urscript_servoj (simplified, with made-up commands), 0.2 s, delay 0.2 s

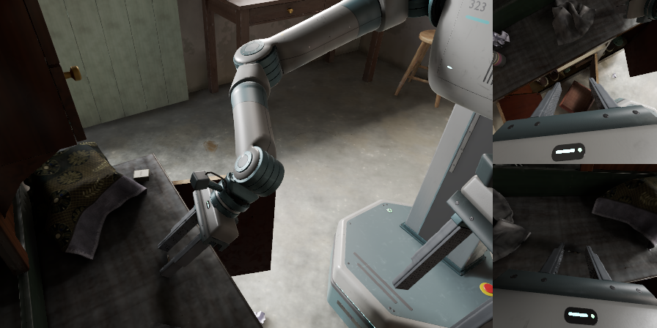R joints 70 17 -88 80 -154 78 88, 819 -98 701, 68 -20 -71, -28 -96 0, 51. L joints 101 58 -101 124 75 -69 49, 598 261 864, 40 -14 -91, -34 -94 0, 70. Torso joints 566. Camera 894 341 1268, -39 -68 -62, -86 50 0
right: servoj([1.2172, 0.2943, -1.5315, 1.3918, -2.6922, 1.3556, 1.5332])
right: rq_move(153)
left: servoj([1.7640, 1.0167, -1.7569, 2.1633, 1.3115, -1.1997, 0.8574])
left: rq_move(115)
set_torso([0.566])

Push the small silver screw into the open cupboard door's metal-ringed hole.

right: servoj([1.2175, 0.2936, -1.5316, 1.3890, -2.6909, 1.3543, 1.5315])
right: rq_move(179)
left: servoj([1.7644, 1.0176, -1.7567, 2.1643, 1.3114, -1.1999, 0.8578])
